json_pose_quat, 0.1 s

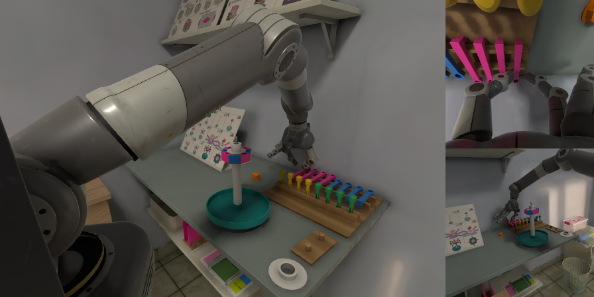R 628 -577 80, 30 -23 -92, 80 58 12, 19, tips 0 -22 176, 30 122 159, 0 20 178, -30 125 157. Base. Camera -177 -198 444, 94 -9 -33, -11 -99 -4
{"arm": {"position": [0.628, -0.577, 0.080], "rotation": [0.191, 0.455, 0.869, -0.034], "gripper": 0.019, "thumb": [0.000, -0.022, 0.176], "index": [0.030, 0.122, 0.159], "middle": [0.000, 0.020, 0.178], "ring": [-0.030, 0.125, 0.157]}, "base": [0.000, 0.000, 0.000]}

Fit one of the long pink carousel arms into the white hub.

{"arm": {"position": [0.629, -0.578, 0.069], "rotation": [0.196, 0.454, 0.868, -0.036], "gripper": 0.020, "thumb": [0.000, -0.023, 0.176], "index": [0.030, 0.125, 0.156]}}
